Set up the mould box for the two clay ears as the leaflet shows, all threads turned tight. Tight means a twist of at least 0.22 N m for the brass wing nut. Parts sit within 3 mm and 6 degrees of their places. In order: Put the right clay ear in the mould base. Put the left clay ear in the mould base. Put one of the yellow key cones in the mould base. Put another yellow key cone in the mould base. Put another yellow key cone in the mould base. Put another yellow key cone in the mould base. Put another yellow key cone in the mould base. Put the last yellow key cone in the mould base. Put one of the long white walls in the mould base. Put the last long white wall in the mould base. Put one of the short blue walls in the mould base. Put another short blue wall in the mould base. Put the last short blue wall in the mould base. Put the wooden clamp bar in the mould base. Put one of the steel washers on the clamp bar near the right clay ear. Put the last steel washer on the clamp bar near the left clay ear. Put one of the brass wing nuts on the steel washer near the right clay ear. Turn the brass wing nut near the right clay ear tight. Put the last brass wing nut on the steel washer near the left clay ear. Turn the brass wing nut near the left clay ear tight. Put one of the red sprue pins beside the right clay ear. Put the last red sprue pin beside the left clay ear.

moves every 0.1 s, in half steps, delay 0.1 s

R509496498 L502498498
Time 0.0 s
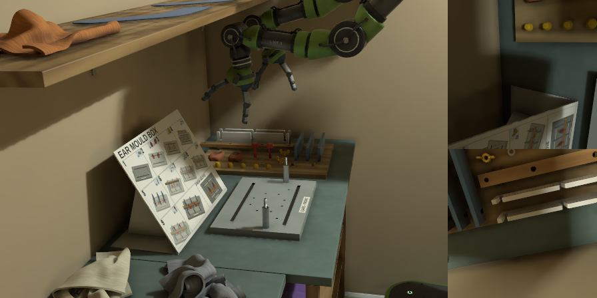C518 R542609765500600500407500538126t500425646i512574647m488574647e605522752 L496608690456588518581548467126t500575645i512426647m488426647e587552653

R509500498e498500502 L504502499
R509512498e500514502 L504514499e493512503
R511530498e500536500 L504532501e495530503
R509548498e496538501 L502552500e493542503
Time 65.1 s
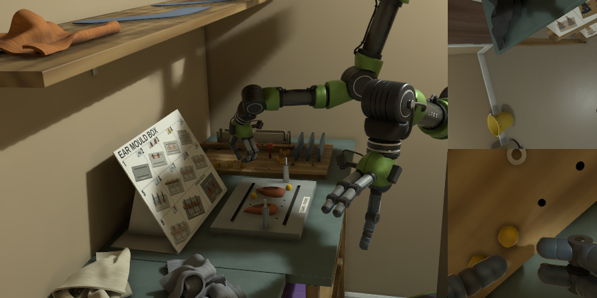C518 R508659704500600499558499418022t500480629i512519631m488519631e604595695 L549612479448569450550572548126t500575645i512426647m488426647e630582556

hold
hold
hold
hold
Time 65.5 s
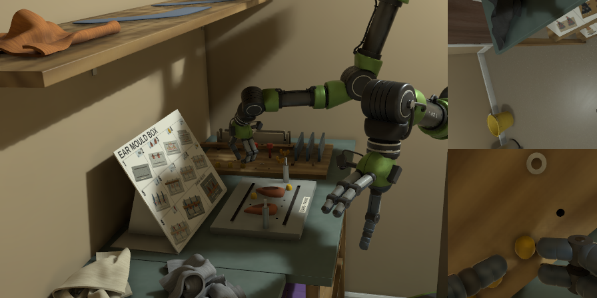C518 R508660707500600501557500418022t500480629i512519631m488519631e604595696 L549612479448569450550572548126t500575645i512426647m488426647e630582556

hold
hold
R502500500
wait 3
R502500500
R502504500498500500500
R502508500
R500510500498500502500
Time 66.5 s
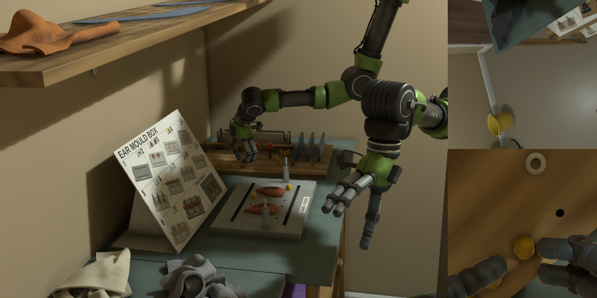C518 R508661707500600501557500418022t500480629i512519631m488519631e604595696 L549612479448569450550572548126t500575645i512426647m488426647e630582556

R500512500
R502512502
R502514502
R502512502
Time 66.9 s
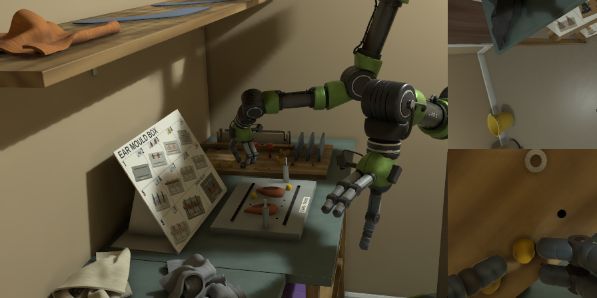C518 R508663707500600500557500418022t500480629i512519631m488519631e604595696 L549612479448569450550572548126t500575645i512426647m488426647e630582556

R502512500
R502512500
R502512500
hold
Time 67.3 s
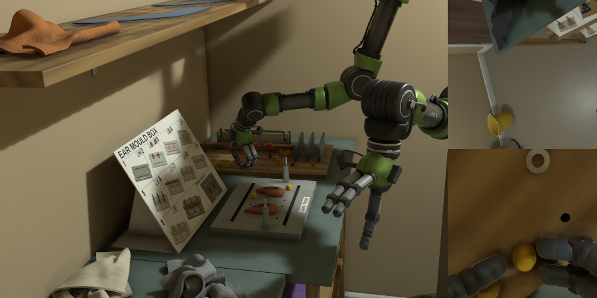C518 R508665707500600500557500418022t500480629i512519631m488519631e603594696 L549612479448569450550572548126t500575645i512426647m488426647e630582556

hold
hold
Rt500505501i500494500m500495500
hold
Rt500505500m500495499
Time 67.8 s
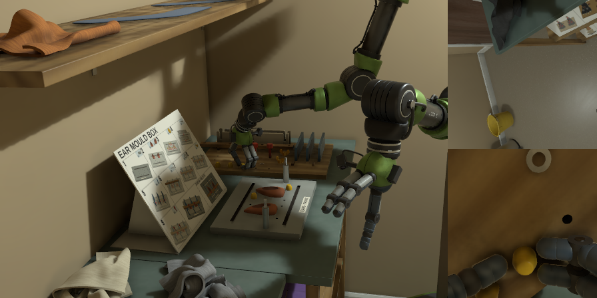C518 R508666707499600500557500418021t500481629i512518631m488518631e603594696 L549612479448569450550572548126t500575645i512426647m488426647e630582556

Rt500505500i500494500m500494500
Rt500503500i500494500m500495500
Rt500501499i500499499m500500499
Rt500503498i500498498m500499498
Rt500505496i500497497m500497497
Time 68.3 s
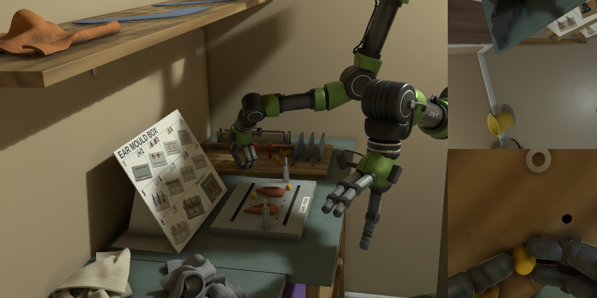C518 R508666707499600500557500418011t500485630i512512632m488513632e603594696 L549612479448569450550572548126t500575645i512426647m488426647e630582556

Rt500506497i500496497
R502496500t500503498i500497498m500497499
R502494500t500503499
R502488500
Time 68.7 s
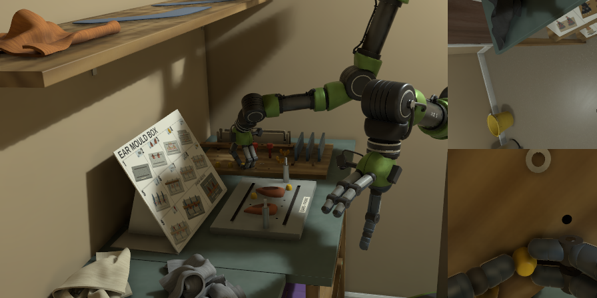C518 R508666707500600500557500418010t500486629i512513631m488513630e603594696 L549612479448569450550572548126t500575645i512426647m488426647e630582556

R502480500m500497498
R503462494500498500500
R507446483500494500500
R519436453500484500500
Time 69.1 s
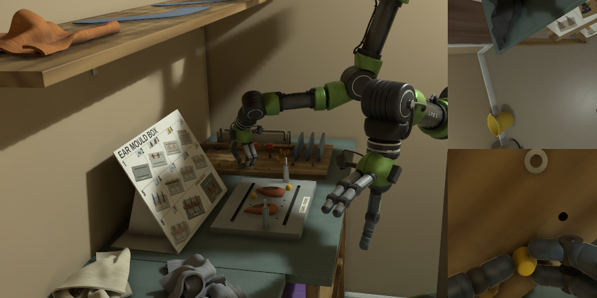C518 R508663707500600500558500418010t500486629i512513631m488513631e604595696 L549612479448569450550572548126t500575645i512426647m488426647e630582556

R530436420500474500500
R541450394500464500500
R546466379500460500500t500504499i500496498m500496498
R549480373500458498500t500504498
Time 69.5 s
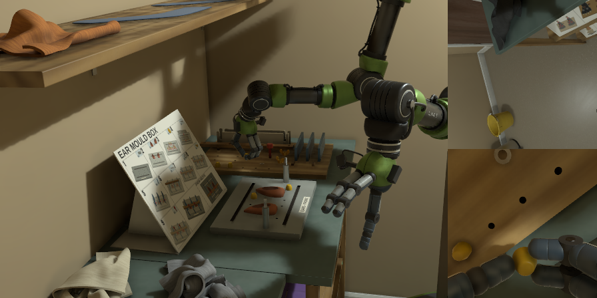C518 R512653696499600500567500426010t500486629i512513631m488513631e610596694 L549612479448569450550572548126t500575645i512426647m488426647e630582556

R548490369500458498500
R548496369498458500500
R550498369498458500500m500495497
R550500369498456500500
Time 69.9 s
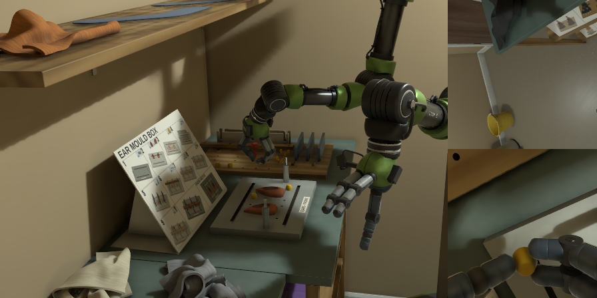C518 R519651674500600501583501444010t500486628i512513631m488513631e616598692 L549612479448569450550572548126t500575645i512426647m488426647e630582556

R550502369498456500500
R550506371498456500500
R549514373498458500500
R546526379498460500500
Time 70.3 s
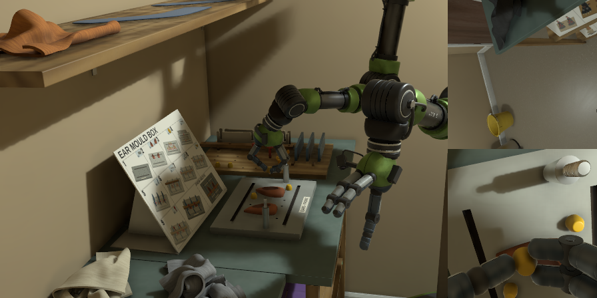C518 R527651652500600501594500467010t500486628i512513631m488513631e619598689 L549612479448569450550572548126t500575645i512426647m488426647e630582556

R541538392498464500500
R529548422498474500500
R519548455
R509534483498494500500
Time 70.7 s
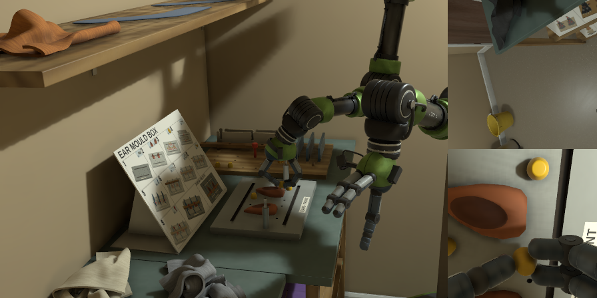C518 R534657633500600501599500487010t500486628i512513631m488513631e619597686 L549612479448569450550572548126t500575645i512426647m488426647e630582556

hold
hold
R502500502
hold
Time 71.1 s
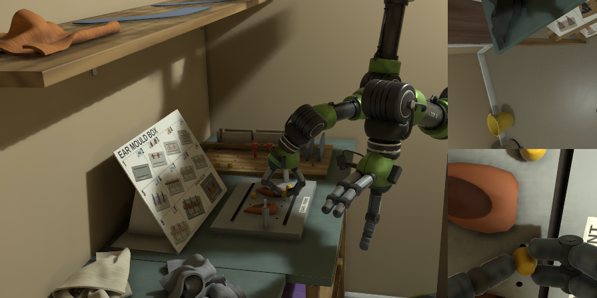C518 R535661631500600500599500490010t500486628i512513631m488513631e618597685 L549612479448569450550572548126t500575645i512426647m488426647e630582556

hold
R500502502499500496500
R498504502498500489500
R497506504498500487500
R497506504
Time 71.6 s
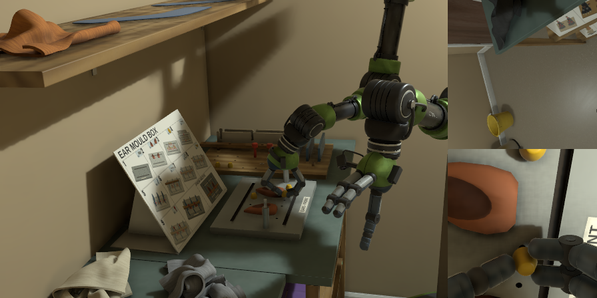C518 R535662631502600499599498490010t500486628i512513631m488513631e618597685 L549612479448569450550572548126t500575645i512426647m488426647e630582556

R499510504t500503499i500495497
R502510502
R502512502
R502512502
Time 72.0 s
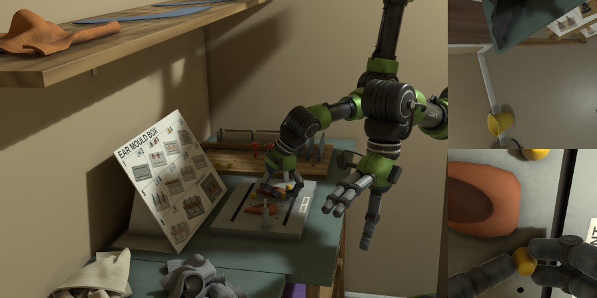C518 R535663631506600499599494490010t500486629i512513631m488513631e616597684 L549612479448569450550572548126t500575645i512426647m488426647e630582556

R502512502
hold
hold
hold
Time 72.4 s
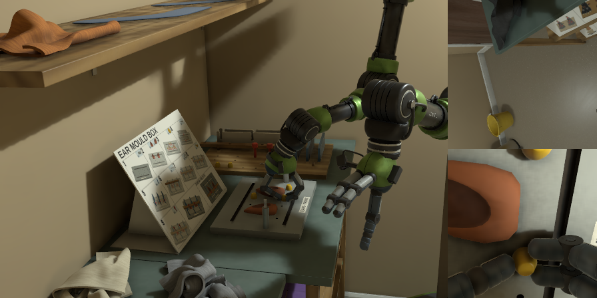C518 R535665631506600499599494490010t500486629i512513630m488513630e616597684 L549612479448569450550572548126t500575645i512426647m488426647e630582556

Rt500502500i500497499m500496498
Rt500501500i500499500m500499500
Rt500499500i500501500m500501500
Rt500497500i500502500m500502500
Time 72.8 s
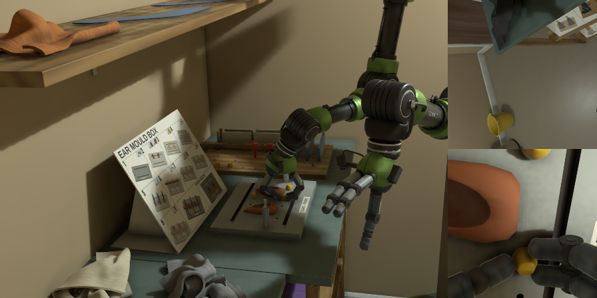C518 R535665631506600499599494490011t500486629i512513631m488514631e616597684 L549612479448569450550572548126t500575645i512426647m488426647e630582556

Rt500496500i500504500m500504500
Rt500496500i500504500m500504500
Rt500496501
Rt500496501
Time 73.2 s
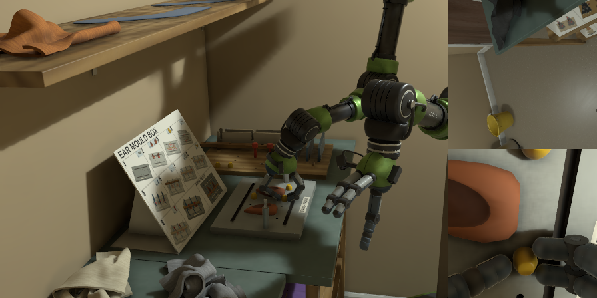C518 R535665631506600499599494490017t500483628i512517631m488517631e616597684 L549612479448569450550572548126t500575645i512426647m488426647e630582556

R500496502
R500480502
R496460509498502500500
R485446536500510502500i500501500
R471444566500520502500t500501500m500501500
